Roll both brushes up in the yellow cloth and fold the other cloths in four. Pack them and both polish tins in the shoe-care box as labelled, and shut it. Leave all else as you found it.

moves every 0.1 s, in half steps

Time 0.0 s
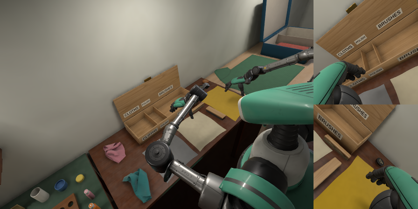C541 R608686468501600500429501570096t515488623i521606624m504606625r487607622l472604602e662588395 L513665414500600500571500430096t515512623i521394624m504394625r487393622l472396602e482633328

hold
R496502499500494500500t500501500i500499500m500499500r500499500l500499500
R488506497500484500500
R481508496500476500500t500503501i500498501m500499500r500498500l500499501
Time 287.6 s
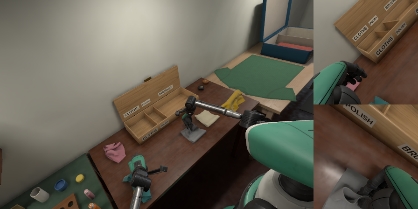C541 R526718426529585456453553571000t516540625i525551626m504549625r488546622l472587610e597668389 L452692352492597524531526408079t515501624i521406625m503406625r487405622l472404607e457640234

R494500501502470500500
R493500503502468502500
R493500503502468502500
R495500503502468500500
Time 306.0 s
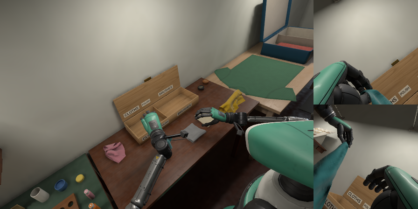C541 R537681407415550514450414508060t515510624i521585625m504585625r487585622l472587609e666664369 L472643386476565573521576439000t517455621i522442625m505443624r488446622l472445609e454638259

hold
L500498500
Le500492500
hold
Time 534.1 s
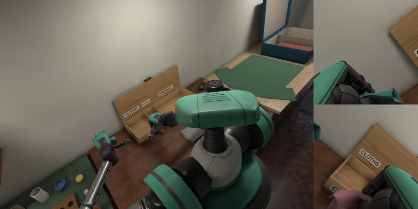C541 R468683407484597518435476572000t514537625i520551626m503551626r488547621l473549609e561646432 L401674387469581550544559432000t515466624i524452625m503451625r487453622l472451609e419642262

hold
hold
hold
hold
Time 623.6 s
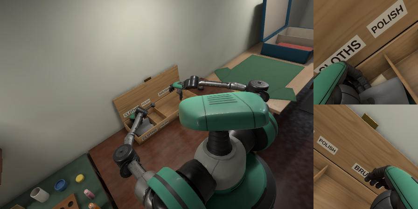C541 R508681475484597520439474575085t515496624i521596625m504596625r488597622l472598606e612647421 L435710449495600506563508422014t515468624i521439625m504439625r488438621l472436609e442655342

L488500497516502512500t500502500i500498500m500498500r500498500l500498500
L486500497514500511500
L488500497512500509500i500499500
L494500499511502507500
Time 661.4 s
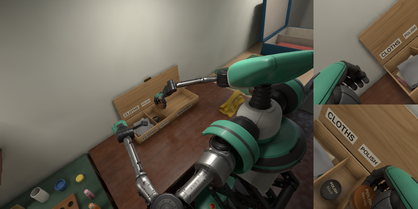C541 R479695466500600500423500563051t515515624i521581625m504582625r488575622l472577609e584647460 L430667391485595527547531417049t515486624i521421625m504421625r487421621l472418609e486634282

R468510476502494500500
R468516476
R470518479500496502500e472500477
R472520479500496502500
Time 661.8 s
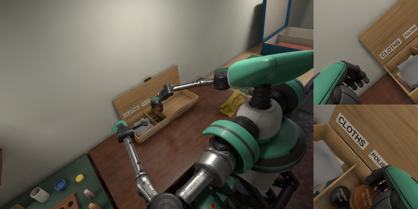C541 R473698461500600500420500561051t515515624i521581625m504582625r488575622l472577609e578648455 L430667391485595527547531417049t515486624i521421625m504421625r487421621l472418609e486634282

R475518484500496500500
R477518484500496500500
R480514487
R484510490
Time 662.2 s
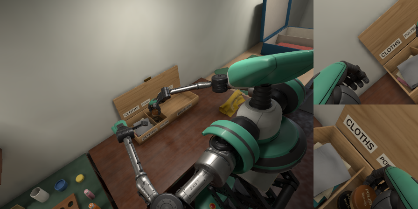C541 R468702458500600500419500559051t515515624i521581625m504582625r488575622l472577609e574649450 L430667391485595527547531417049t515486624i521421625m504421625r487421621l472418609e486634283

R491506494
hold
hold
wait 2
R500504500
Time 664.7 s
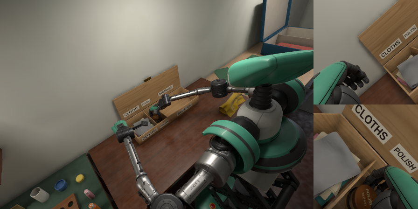C541 R467714458499600500419500559052t515515624i521581625m504582625r488575622l472577609e572655447 L430667391485595527547531417049t515486624i521421625m504421625r487421621l472418609e486634283

Rt500499500i500501500m500501500r500502500l500502500
Rt500498500i500502500m500502500r500503500l500503500
Rt500497500i500503500m500503500r500503500l500503500
Rt500497500r500503500l500503500
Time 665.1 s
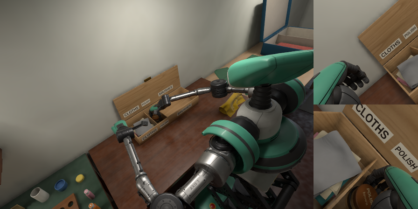C541 R467715458500600500419500559057t515512625i521584625m504585625r488578622l472580609e572655447 L430667391485595527547531417049t515486624i521421625m504421625r487421621l472418609e486634283

Rt500497500i500501500m500501500r500507500l500507500
Rt500496500i500501500r500508500l500508500
Rt500496500i500502500m500501500r500507500l500507500
hold
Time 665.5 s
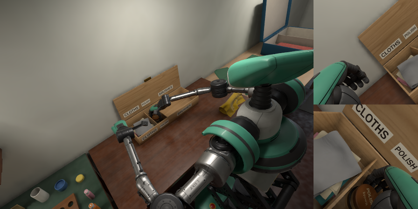C541 R467715458500600500419500559063t515508625i521586625m504586625r488586622l472589609e572655447 L430667391485595527547531417049t515486624i521421625m504421625r487421621l472418609e486634282

hold
R500500500i500501500m500501500
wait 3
R500490500
R500482500
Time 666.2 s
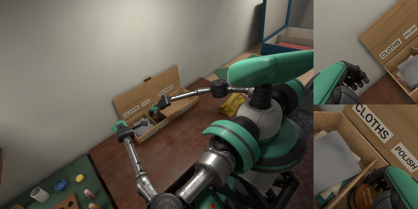C541 R467715458500600500419500559065t515507625i521587625m504587625r488587622l472589609e572655447 L430667391485595527547531417049t515486624i521421625m504421625r487421621l472418609e486634282

R500472500
R502468498
R502462498e502478511
R500462500i500501500m500501500r500501500l500501500
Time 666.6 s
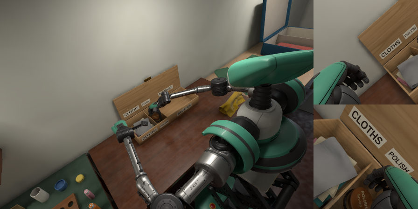C541 R468709458500600500419500559065t515507625i521587625m504587625r488587622l472589609e573652448 L430667391485595527547531417049t515486624i521421625m504421625r487421621l472418609e486634282

R500460500
R500460500t500499500
R500460500
R502464500t500498500i500501500m500501500r500502500l500502499
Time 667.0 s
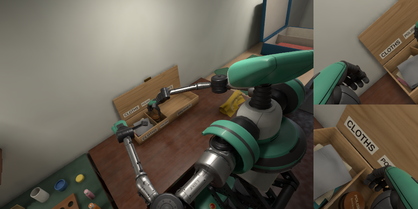C541 R467701458500600500419500559066t515506625i521587625m504587625r488588622l472589609e573649449 L430667391485595527547531417049t515486624i521421625m504421625r487421621l472418609e486634283

R512466503
R525468508t500497500i500503500m500503500r500503500l500504499
R544470514
R560468518t500497500i500503500m500503500r500502500
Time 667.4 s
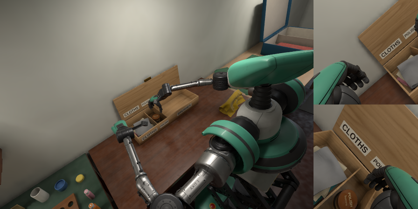C541 R472694459500600500419500559071t515504625i521590625m504590625r488591622l473590609e577647454 L430667391485595527547531417049t515486624i521421625m504421625r487421621l472418609e486634282

R577468524500502500500t500497500i500503500m500503500r500503500l500504498e567486556
R588470526t500497500i500503500m500503500l500504498
R596474530500502498500t500496500i500504500m500504500r500504500l500505498
R596478528498502498500
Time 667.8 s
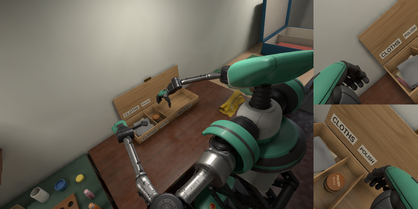C541 R489688465499600501420499560078t515500625i521594626m504593625r488594622l473592608e593645466 L430667391485595527547531417049t515486624i521421625m504421625r487421621l472418609e486634283

R594484528498504498500t500497500i500503500m500503500r500504500l499506498
R591490525t500497500i500503500m500503500l499504498e586494530
R585496522r500503500
R581498521498502500500t500498500i500502500m500503500l500502499
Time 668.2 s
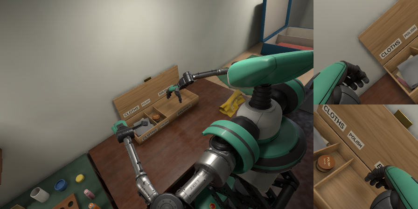C541 R507685470500600501421499561086t515496625i521598625m504597625r487598622l472598606e610644472 L430667391485595527547531417049t515486624i521421625m504421625r487421621l472418609e486634282

R580502518l500501500
R582502519500502498500t500498500i500502500m500502500r500502500l500501500
R582502517500502498500i500501500l500501500
R584502517498502498500t500498500i500501500m500502500r500502499l500501499e582492498
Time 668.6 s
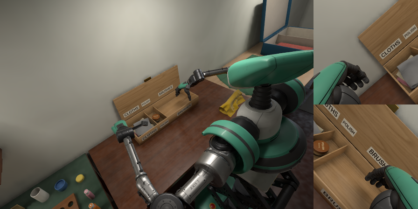C541 R524686474500600501422499563091t515494624i521600625m504599625r487600622l472599605e627645474 L430667391485595527547531417049t515486624i521421625m504421625r487421621l472418609e486634282

R584504517e586490493
R584502517498502498500t500499500i500501500m500502500r500502500l500502499
R586504518i500501500
R586504518t500499500i500502500m500501500l499504498
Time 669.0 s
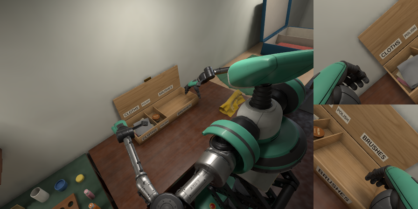C541 R541686477500600500423501564094t515492624i521601625m504601625r487602622l472599605e645643472 L430667391485595527547531417049t515486624i521421625m504421625r487421621l472418609e486633282

R587506516498502498500m500501500
R585506515t500499500m500501500r500501500l500502499
R585504515498504498500m500501500
R585504515t500499500i500501500m500501500r500501500l500502499
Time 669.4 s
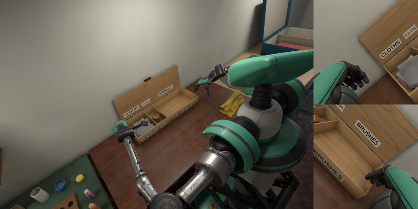C541 R556687480501600499423502564096t515491624i521603625m504602625r487603622l472601604e662641465 L430667391485595527547531417049t515486624i521421625m504421625r487421621l472418609e486633283

R585504515m500501500r500501500
R585506513498502498500t500498500m500502500r500501500l500501499
R585506513
R583504515498502498500i500502499r500501500
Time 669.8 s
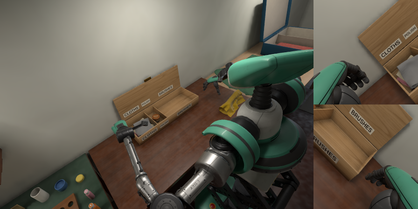C541 R576688483502600498425503566096t515489623i521602625m504604625r487604622l473601604e678637454 L430667391485595527547531417049t515486624i521421625m504421625r487421621l472418609e486633282

R579504514
R577504513498502500500t500499500i500503499m500501500r500502500l499504498e549482437
R577504513498502498500r500501500e545490438
R575504513498502498500m500501500r500501500l499504498e536486441
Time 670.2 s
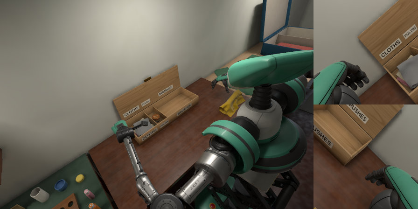C541 R590689486502600498425504567096t515489623i521602626m504605625r487606622l472601604e688633441 L430667391485595527547531417049t515486624i521421625m504421625r487421621l472418609e486634283

R571504512i500503499m500501500e529484445
R571508512498502498500t500499500m500501500r500501500
R567500513m500501500
R561504512
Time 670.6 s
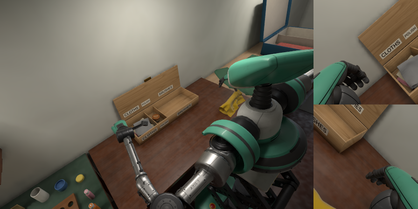C541 R606690489503600497426505567096t515488623i521605624m504606625r487607622l472604602e694630430 L430667391485595527547531417049t515486624i521421625m504421625r487421621l472418609e486633282

R539502507
R516500504500502500500
hold
R498500500
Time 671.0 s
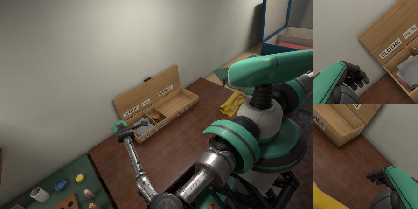C541 R611690490503600497427505568096t515488623i521605624m504606625r487607622l472604602e695629426 L430667391485595527547531417049t515486624i521421625m504421625r487421621l472418609e486633282

hold
R503508495
R506516491500498500500
R509524486
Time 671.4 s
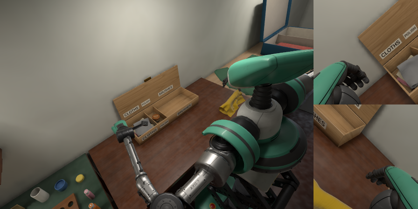C541 R612691489504600497427505568096t515488623i521605624m504606625r487607622l472604602e696629425 L430667391485595527547531417049t515486624i521421625m504421625r487421621l472418609e486633282

R512528484502498502500
R512532482
R512534482503498503500
R509536486
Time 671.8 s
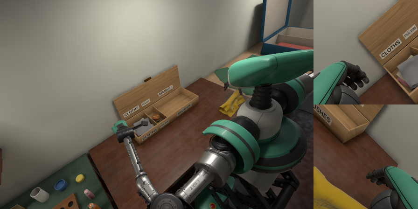C541 R614697486502600498426503567096t515488623i521605624m504606625r487607622l472604602e697627422 L430667391485595527547531417049t515486624i521421625m504421625r487421621l472418609e486633282

R507536489e504504493
R503536495502500502500
R503538497
R502540498
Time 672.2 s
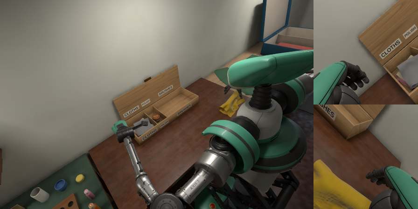C541 R615706484501600499425501567096t515488623i521605624m504606625r487607622l472604602e697628421 L430667391485595527547531417049t515486624i521421625m504421625r487421621l472418609e486634282

R500544498
R500544498
R500542498r500499500
R500538498502500502500
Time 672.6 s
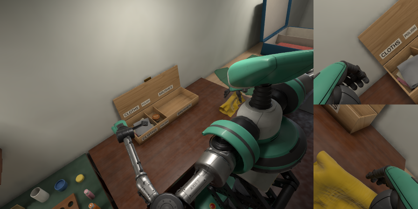C541 R615715484501600499425501567096t515488623i521605624m504606625r487607622l472604602e696629425 L430667391485595527547531417049t515486624i521421625m504421625r487421621l472418609e486634282

R500534498t500501500m500499500
R500524500
R500516500
hold
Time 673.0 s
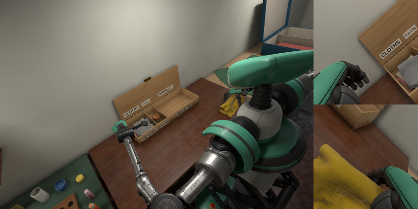C541 R615720483500600500425500567096t515489623i521605624m504605625r487606622l472604602e695630427 L430667391485595527547531417049t515486624i521421625m504421625r487421621l472418609e486634282

hold
hold
Ri500499500r500499500l500499500
hold
Rt500502501i500498501m500498500r500498500l500499501
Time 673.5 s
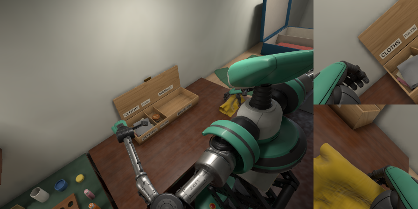C541 R615721483500600500425500567096t515489623i521602625m504605625r487605622l472603603e695630427 L430667391485595527547531417049t515486624i521421625m504421625r487421621l472418609e486634282

hold
Rt500504501i500500499m500496500r500497500l500498501
Rt500508502i499500500m500500501l500498501
Rt500502500i500499500m500498500r500499500l500501500
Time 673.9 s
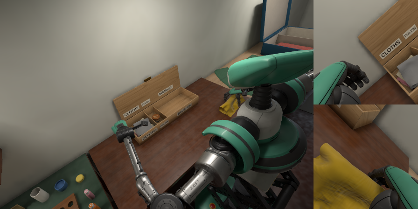C541 R615721483500600500425500567093t515493625i521601625m504602626r487602622l472601604e695630427 L430667391485595527547531417049t515486624i521421625m504421625r487421621l472418609e486634282

Rr500499500l500499501
Rt500500499i500496500m500497499r500496500l500499500
Rt500501500i500499500m500501500l501496502
Rt500507501i500497500m500499500
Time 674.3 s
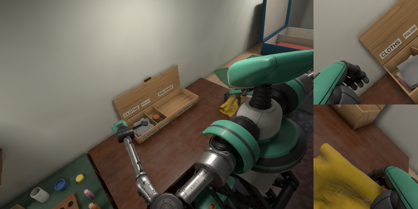C541 R615721483500600500425500567089t515495624i521598626m504601625r487599622l472598605e695630427 L430667391485595527547531417049t515486624i521421625m504421625r487421621l472418609e486634282

Rt500501500i500499500m500497500
Rt500503500i500496500m500495500r500497500l500498501
Rm500495500
Rt500503500i500499500m500499500
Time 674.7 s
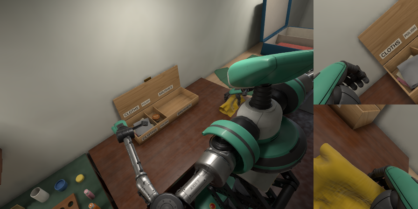C541 R615721483500600500425500567081t515499625i521595626m504596625r487596622l473596607e695630427 L430667391485595527547531417049t515486624i521421625m504421625r487421621l472418609e486634282

Rt500508501i500497500m500498500
Rt500503500i500496500m500495500r500496500l500497501
hold
Rt500501500i500499500m500499500r500495500l500496501
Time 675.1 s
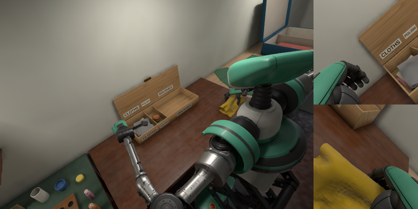C541 R615721483500600500425500567073t515503625i521591626m504592625r487592622l473592608e695630427 L430667391485595527547531417049t515486624i521421625m504421625r487421621l472418609e486634282

Rt500500499i500499500m500499500r500499500l499500500
Rt500503500i500496500m500495500r500496500l500498501
Rm500495500
Ri500501500m500499500r500495500l500496501
Rt500507500i500498500m500499500r500496500l500495501
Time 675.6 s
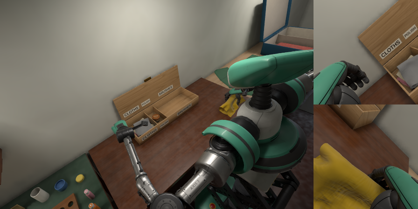C541 R615721483500600500425500567067t515505625i521588626m504588625r487588622l473590609e695630427 L430667391485595527547531417049t515486624i521421625m504421625r487421621l472418609e486634282

Rt500503500i500496500m500496500
Rt500503500i500497500m500495500r500498500
Rt500499500i500501500m500499500l500499500
Rt500505500i500499500m500500499r500497500l500497500
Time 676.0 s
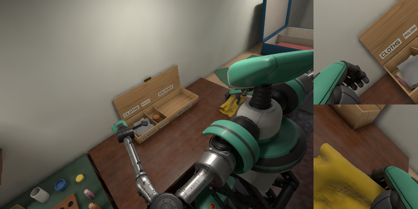C541 R615721483500600500425500567062t515509625i521587626m504585625r487584622l472586610e695630427 L430667391485595527547531417049t515486624i521421625m504421625r487421621l472418609e486634282

Rt500501500m500499500r500499500l500500499
Rt500502500i500499500r500497500l500498500
Rt500507499i500496500m500496500r500496500l500497500
Rt500499500i500499500m500499500r500501500l500501500
Rt500501500i500496500m500497500r500499500l500499500
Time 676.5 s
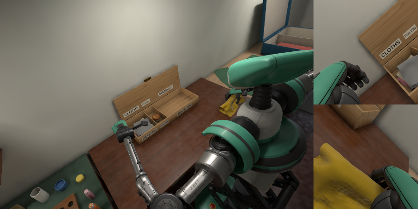C541 R615721483500600500425500567054t515514624i521584626m504583625r488580622l472582609e695630427 L430667391485595527547531417049t515486624i521421625m504421625r487421621l472418609e486634282

Rt500502500i500499500m500499500r500497500l500497500
Rt500508499i500497500m500498500
Rt500503500i500496500m500496500
Rt500502500i500498500m500499500r500497500l500497500
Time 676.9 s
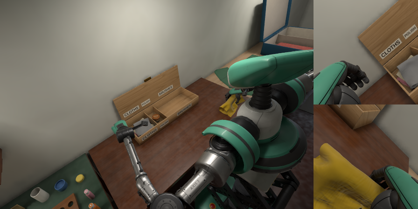C541 R615721483500600500425500567046t515518624i521579626m504579625r488578622l472580609e695630427 L430667391485595527547531417049t515486624i521421625m504421625r487421621l472418609e486634282

Rt500506500i500495500m500497500r500496500l500496500
Rt501513498i500493499m500496499r500496500
Ri500493499r500496500l500497500
Rt501512498i500492499m500495500r500496500l500497500
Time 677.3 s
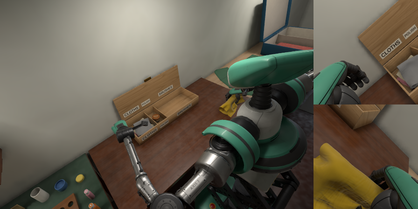C541 R615721483500600500425500567039t516522624i521577625m504577625r487575622l472575609e695630427 L430667391485595527547531417049t515486624i521421625m504421625r487421621l472418609e486634282

Rt500508499i500494499l500497500
Rt500511498i500492499
Rt501513497i500492499m500495499r500496499l500498500
Ri500492499r500496499
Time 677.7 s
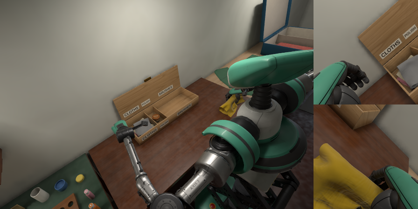C541 R615721483500600500425500567039t516522624i521576625m504575625r487574622l472573609e695630427 L430667391485595527547531417049t515486624i521421625m504421625r487421621l472418609e486634282

hold
Rt500514497i500492499
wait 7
R500496500
R500490502
